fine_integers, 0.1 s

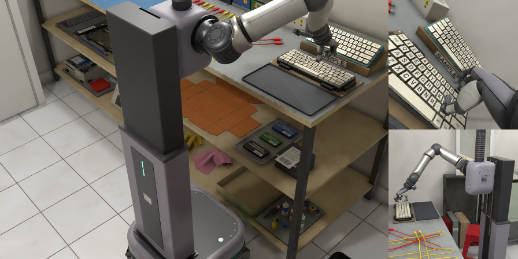R 565 -193 68, 0 0 -100, 100 -1 0, 20, tips 13 16 91, 14 62 92, 5 36 62, -8 34 56. Base. Camera -784 -1043 976, 50 60 -62, 75 -66 -4
56464,-19260,6849,-22273,-22149,56,2013,1342,1649,9091,1353,6214,9189,530,3630,6227,-816,3365,5553,0,0,0

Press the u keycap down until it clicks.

51383,-18835,12257,-22268,-22145,71,3436,1307,707,9362,1311,7155,9476,532,3633,6255,-814,3370,5506,2,-3,-1
